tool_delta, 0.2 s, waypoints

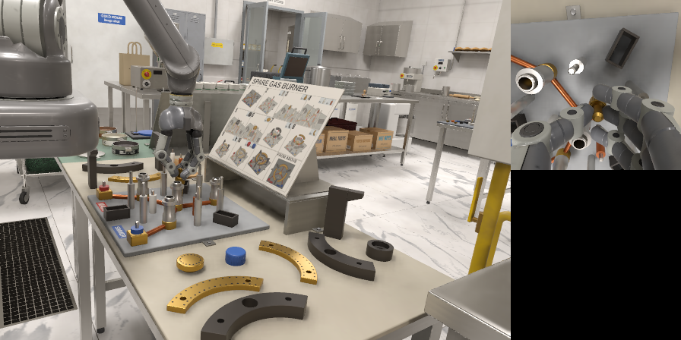R -184 301 1041, 0 100 0, 90 0 44, 9, tips 0 -14 175, 30 4 175, 0 18 178, -30 5 175. Base. Camera 405, 2 27 96, 100 -8 0

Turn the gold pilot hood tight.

R501501500500500556491t500509496i500500500m500489496r500500500 B500500500
